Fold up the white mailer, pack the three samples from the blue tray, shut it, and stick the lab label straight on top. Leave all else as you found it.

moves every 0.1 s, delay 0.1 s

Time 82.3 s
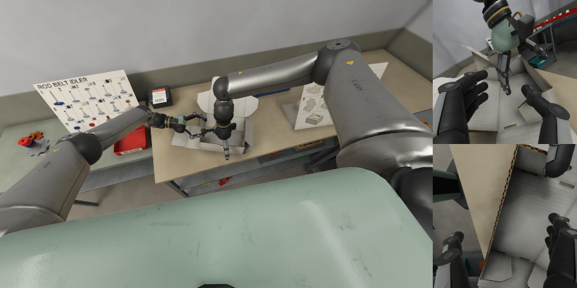C562 R506662338503600492478508597126t500417641i523581643m500581643r477581643e568558335 L480647353599508488486550414060t500539645i523462647m500462647r477462647e402590293 E489562

R499527500 Lt500505500
R499522499
R500519499498500500500
Rr500499501 Lt500505500
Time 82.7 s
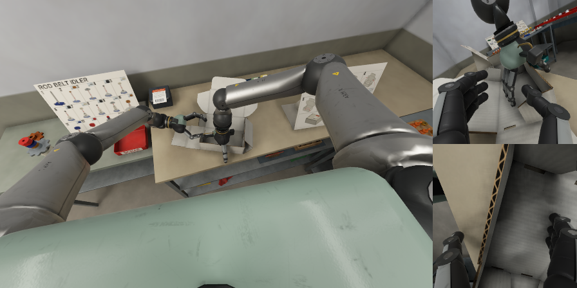C562 R506670339502600497478504597126t500417641i523582642m500582642r477582642e567562336 L480646353599508488486550415060t500539645i523462647m500462647r477462647e402590295 E489562

Rm500497502
Ri500497502r500497502
R501513501m500497502r500497502 Lt500506500
Rm500497502r500497502
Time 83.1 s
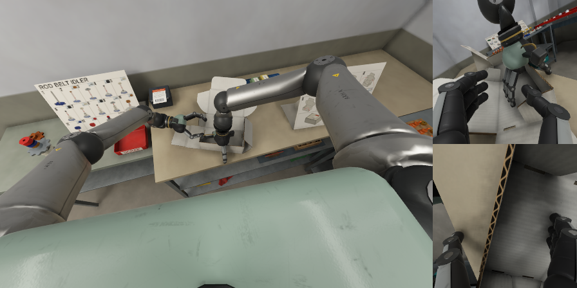C562 R505670340500600500479500598126t500417641i523582642m500582642r477582642e568563336 L480647354599508488486550414059t500539645i523462647m500462647r477462647e403590296 E489562

Rm500497502 L498502500499499500500
Ri500498502 L491496502496498502500
L485490505491497504500
Rt500501501i500497502m500496502r500496503 L485489511483495507500
